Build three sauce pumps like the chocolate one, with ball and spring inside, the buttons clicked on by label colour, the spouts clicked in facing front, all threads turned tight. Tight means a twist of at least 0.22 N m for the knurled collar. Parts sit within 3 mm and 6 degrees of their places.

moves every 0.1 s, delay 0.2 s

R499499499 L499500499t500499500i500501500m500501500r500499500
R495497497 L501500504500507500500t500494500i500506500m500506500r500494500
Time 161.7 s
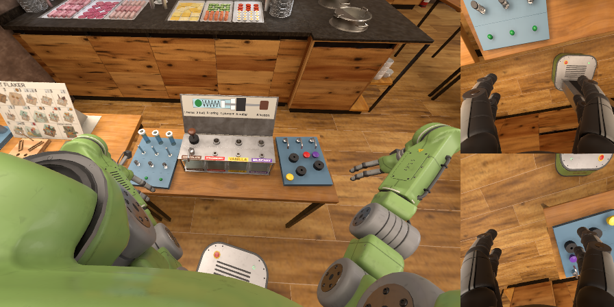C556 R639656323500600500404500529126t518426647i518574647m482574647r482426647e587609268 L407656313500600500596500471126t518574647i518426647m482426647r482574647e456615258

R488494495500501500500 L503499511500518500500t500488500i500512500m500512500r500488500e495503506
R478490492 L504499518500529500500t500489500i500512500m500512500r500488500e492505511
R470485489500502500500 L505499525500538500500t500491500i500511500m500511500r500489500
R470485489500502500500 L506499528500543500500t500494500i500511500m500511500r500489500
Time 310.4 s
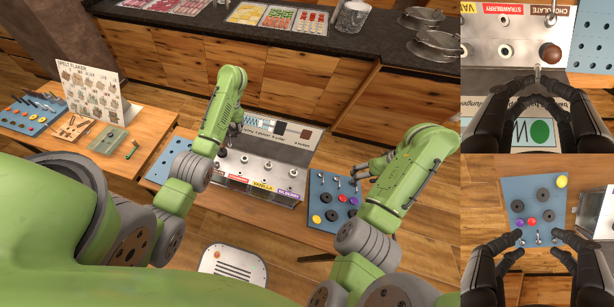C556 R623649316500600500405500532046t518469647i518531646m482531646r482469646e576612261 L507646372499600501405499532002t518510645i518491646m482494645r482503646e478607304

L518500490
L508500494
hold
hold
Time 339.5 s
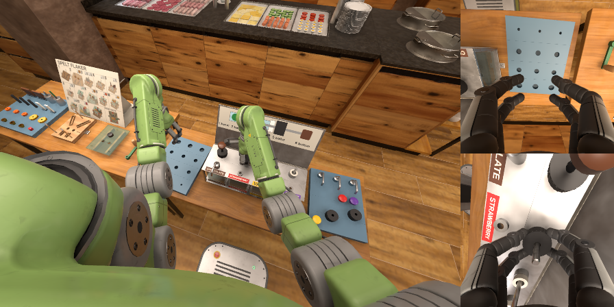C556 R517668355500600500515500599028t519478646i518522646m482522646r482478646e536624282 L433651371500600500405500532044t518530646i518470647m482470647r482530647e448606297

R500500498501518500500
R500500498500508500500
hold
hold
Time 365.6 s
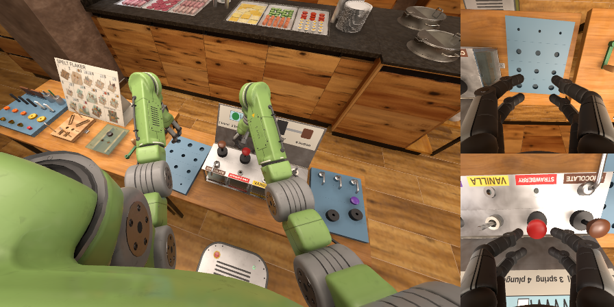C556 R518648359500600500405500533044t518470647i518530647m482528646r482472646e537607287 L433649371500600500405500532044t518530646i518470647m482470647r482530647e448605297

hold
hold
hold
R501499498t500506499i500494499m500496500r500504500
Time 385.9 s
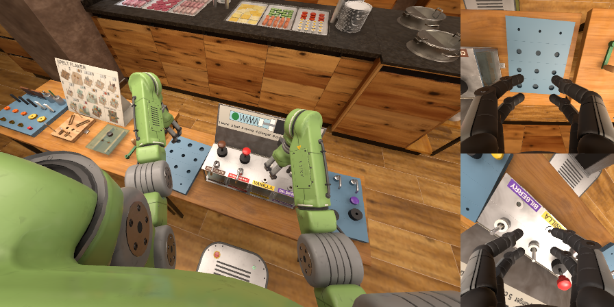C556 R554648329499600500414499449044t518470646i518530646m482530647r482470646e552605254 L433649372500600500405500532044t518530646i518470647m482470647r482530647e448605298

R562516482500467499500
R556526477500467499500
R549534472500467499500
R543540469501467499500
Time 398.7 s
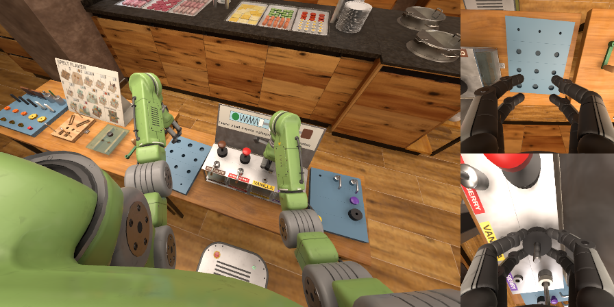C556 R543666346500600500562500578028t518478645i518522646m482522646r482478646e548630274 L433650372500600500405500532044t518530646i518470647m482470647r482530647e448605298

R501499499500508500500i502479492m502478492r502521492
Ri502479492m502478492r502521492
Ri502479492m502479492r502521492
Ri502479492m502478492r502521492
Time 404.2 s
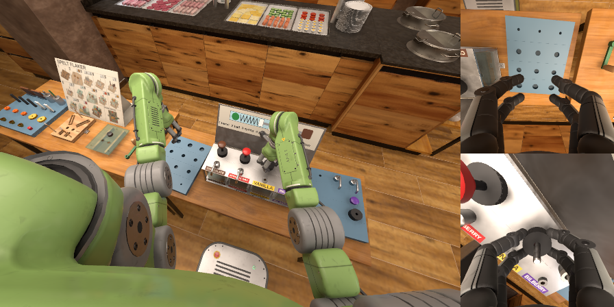C556 R543666346500600500583500555028t519477646i518522645m482523646r482477646e548608269 L433650372500600500405500532044t518530646i518470647m482470647r482530647e448604298

R501499499500535500500t499509497i500487496m500485495r500515495
R500499499501546500500t499508497i500488496m500486495r500514495
R500499499501552500500t499509497i500487496m500485495r500516495
R500499499500555501500t500511496i500484494m500482494r500518494
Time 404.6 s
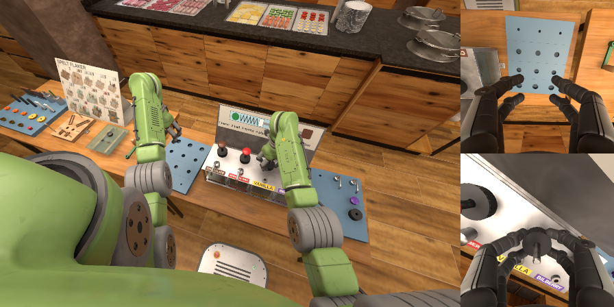C556 R543666346500600500599500513028t519477646i518521645m482523646r482477646e548610269 L433650372500600500405500532044t518530646i518470647m482470647r482530647e448604298

R500499499500555501500t500513495i500481493m500479492r500520492
R500499499500555500500t500514495i500480493m500478492r500521492
R500499499500555500500
R500499499500555500500
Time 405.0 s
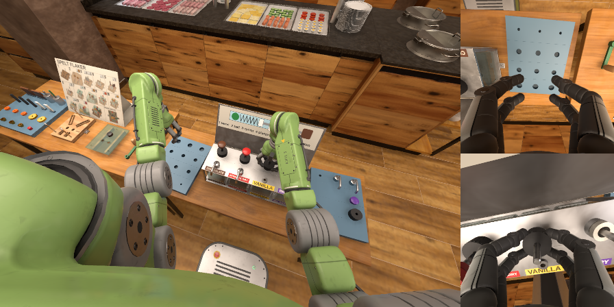C556 R543667346500600500576500435027t519478645i518521645m482523646r482478645e548614269 L433650372500600500405500532044t518530646i518470647m482470647r482530647e448604298

R500499499500555500500
R500499499500555500500
R500499499500555500500
R500499499500555500500
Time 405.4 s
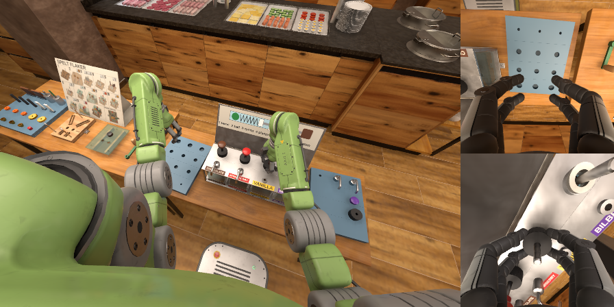C556 R543667346500600500503500400027t519478645i518521645m482523646r482478645e548618270 L433650372500600500405500532044t518530646i518470647m482470647r482530647e448604298

R500499499500556500500
R500499500500556500500
R500499500500555500500
R500498500501554500500
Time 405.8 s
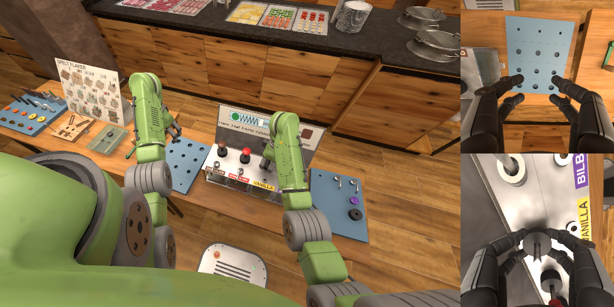C556 R543667346500600500427500431027t519478645i518521645m482523646r482478645e548622271 L433650372500600500405500532044t518530646i518470647m482470647r482530647e448604298

R501499500501555500500
R501499500500556500500
R501498500500555500500
R501498500500555500500
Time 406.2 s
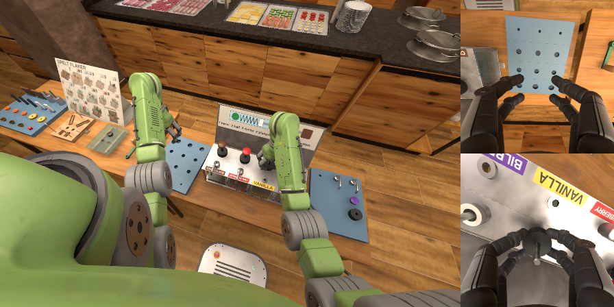C556 R543667346500600500400500508027t519478645i518521645m482522646r482478645e548625272 L433650372500600500405500532044t518530646i518470647m482470647r482530647e448604298

R501498500500555500500
R501498499500555500500
R501498499500555500500
R501498499500555500500
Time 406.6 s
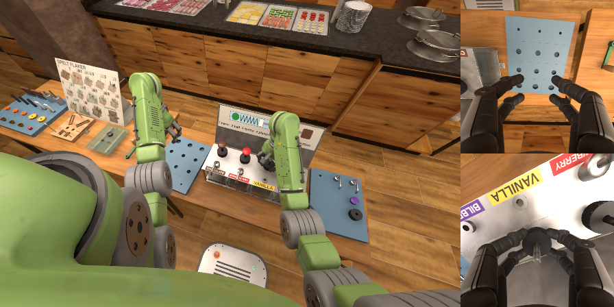C556 R543667346500600500439500579027t519478645i518521645m482522646r482478646e548628273 L433650372500600500405500532044t518530646i518470647m482470647r482530647e448604298

R501498499500555500500
R501498499500555500500
R501498499500555500500
R501498499500552500500
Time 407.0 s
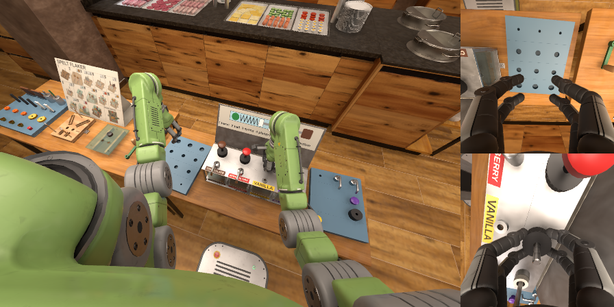C556 R543667346500600500518500598027t519478645i518521645m482522646r482478646e548630273 L433650371500600500405500532044t518530646i518470647m482470647r482530647e448604297

R501498499500546500500
R501498499500532500500
R500498499500518500500
R500498499500508500500t499511496i501484494m501483494r501518494
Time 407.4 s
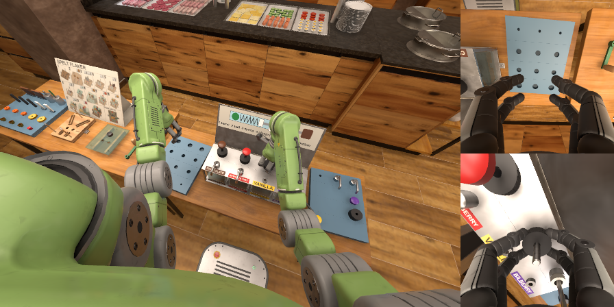C556 R543667346500600500575500566027t519478645i518521645m482522646r482477646e548632274 L433650371500600500405500532044t518530646i518470647m482470647r482530647e448604297

Rt499508498i501488496m501486496r501514496
Rt499509497i501487495m501485495r501515495
Ri501487495m501485495r501515495e500491497
Ri501487495m501485495r501516495
Ri501487495m501485495r501516495
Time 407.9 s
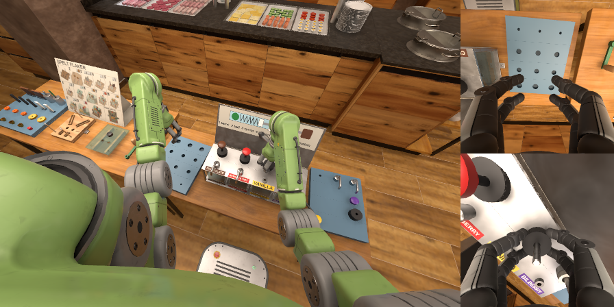C556 R543667346500600500579500561029t519477646i518522646m482523646r482476646e547632274 L433650371500600500405500532044t518530646i518470647m482470647r482530647e448604297

Rt499507498i501490497m501489497r501512497
Rt500502499i500496499m500496499r500504499
Rt500499500i500501500m500501500r500499500
Rt500499500i500501500m500501500r500499500
Rt500498500i500502500m500502500r500498500
Rt500498500i500502500
R501499498500497500500m500501500
R501499498500482500500r500499500
R501500499500466500500
R501500499500455500500i500501500m500501500
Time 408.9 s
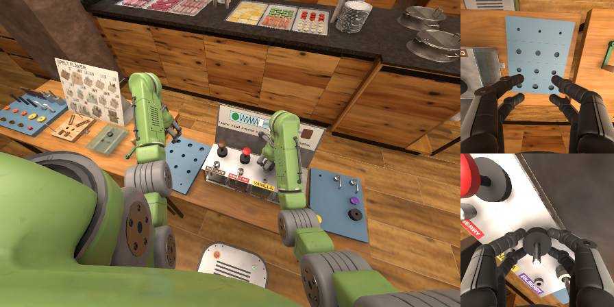C556 R543667346500600500576500565035t519474646i518525646m482526646r482474646e548632274 L433650371500600500405500532044t518530646i518470647m482470647r482530647e448605297

R501500498500448500500
R501499498501445500500
R500499498500445500500i500501500m500501500
R500499499500445500500t500499500i500501500
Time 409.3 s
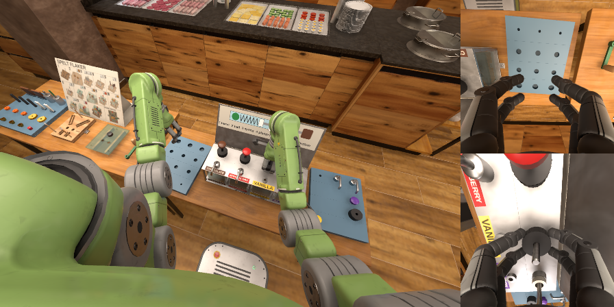C556 R543667346500600500515500599036t519474646i518526646m482526646r482473647e548630273 L433650371500600500405500532044t518530646i518470647m482470647r482530647e448604297

R501499499500445500500i500502500m500501500r500499500
R501499498500445500500
R501499498500445500500
R501500499500445500500
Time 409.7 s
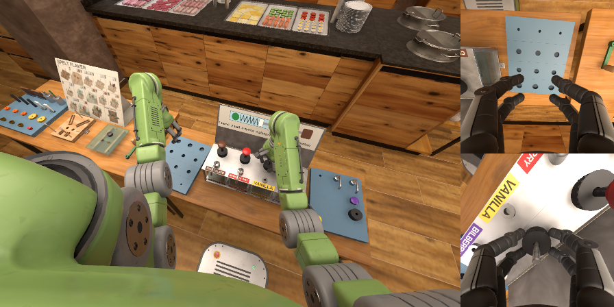C556 R543667346500600500436500577038t519473646i518527646m482527646r482473647e548628273 L433650372500600500405500532044t518530646i518470647m482470647r482530647e448604297

R500499499500445500500t499499500m500501500
R500499499500445500500
R501499499500445500500
R501500498500446500500
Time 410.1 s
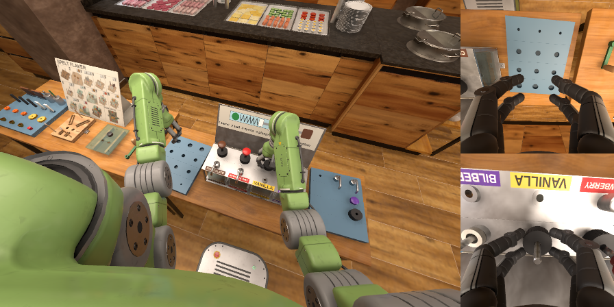C556 R543667346500600500400500504039t518472646i518528646m482528646r482472647e548625272 L433650372500600500405500532044t518530646i518470647m482470647r482530647e448604298

R501499499501445500500
R500499499500445500500
R500499499500445500500
R501499498500445500500
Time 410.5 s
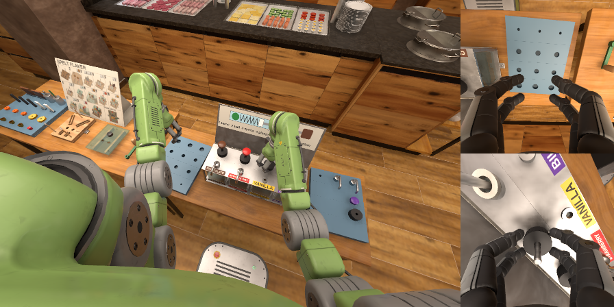C556 R543667346500600500430500428040t518472646i518528646m482528646r482472647e548622271 L433650372500600500405500532044t518530646i518470647m482470647r482530647e448604297

R501499498500445500500
R501499498500445500500
R501499499501446500500
R500499499500445501500
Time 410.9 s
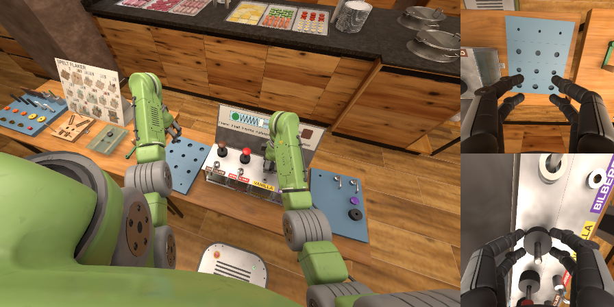C556 R543667346500600500507499400040t518472646i518528646m482528646r482472647e548619270 L433650372500600500405500532044t518530646i518470647m482470647r482530647e448604298

R500500499500445500500
R501499499501445500500
R501499498500445500500
R501500498500445500500
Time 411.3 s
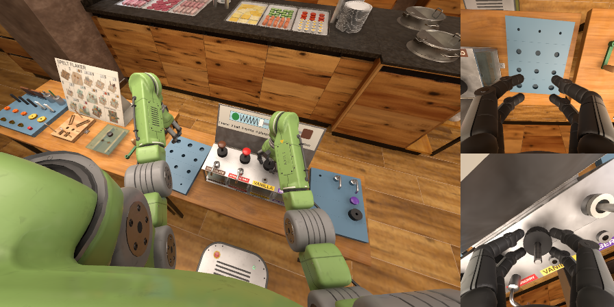C556 R543667346500600500579500438040t518472646i518528646m482528646r482472647e548616270 L433650372500600500405500532044t518530646i518470647m482470647r482530647e448604298

R501499499500446500500
R501499499500448500500
R500500499500454500500
R500500499500468500500
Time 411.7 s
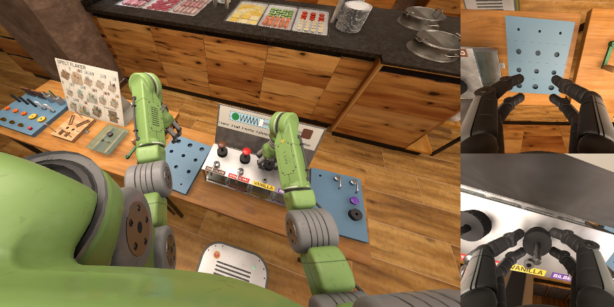C556 R543666346500600500599500516040t518472646i518528646m482528646r482472647e548612269 L433650372500600500405500532044t518530646i518470647m482470647r482530647e448604298

R501499499500482501500
R501499498500492501500
hold
hold
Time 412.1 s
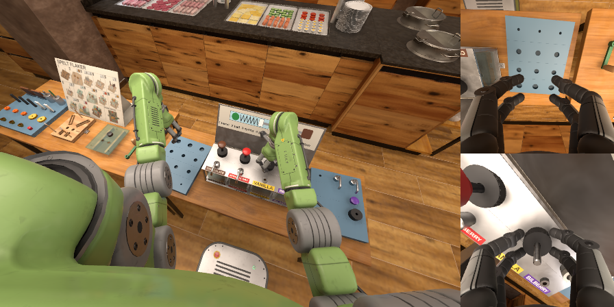C556 R543667346500600500583500555040t518472646i518528646m482528646r482472647e548611269 L433650372500600500405500532044t518530646i518470647m482470647r482530647e448604298

hold
Rt500504500i500495500m500495500r500505500
Rt500510500i500490500m500490500
Ri500494500r500505500
Rt500499500i500501500m500499500r500501500
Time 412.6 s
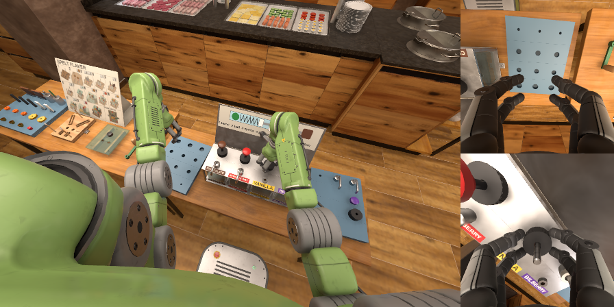C556 R543667346500600500583500556033t518475646i518525646m482525646r482475647e548611269 L433650372500600500405500532044t518530646i518470647m482470647r482530647e448604298

Rt500505498i500492497m500491497r500510497
Rt500512495i500481493m500481493r500520493
Rt500514495i500478492m500478492r500522492
Rt500511497i500484495m500483494r500516495
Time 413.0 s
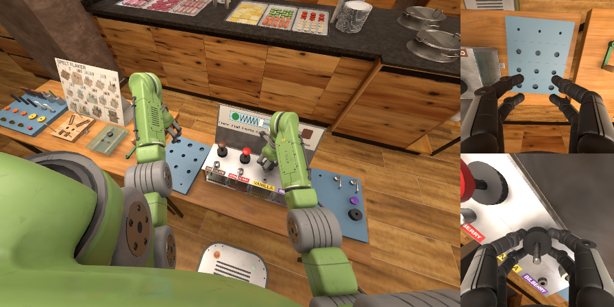C556 R543667346500600500583500556030t518477646i518523646m482523646r482477646e548611269 L433650372500600500405500532044t518530646i518470647m482470647r482530647e448604298

R501499499501510500500
R500499499500527500500
R500499499500541500500
R501499499500549500500t500511496i500484495m500483494r500517494
